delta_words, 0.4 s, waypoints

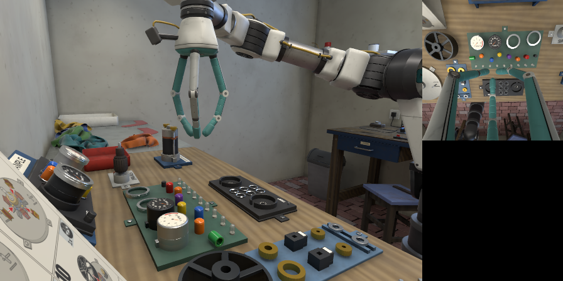R -25 81 492, 1 100 0, 7 0 100, 18, tips 0 -16 200, 13 8 200, -13 8 200. Camera 1126, 0 20 98, 100 -1 0

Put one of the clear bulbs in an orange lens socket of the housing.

R right 2 down 125 away 61 ccw 1 tipleft 1 open 1t500500500i500500500m500500500
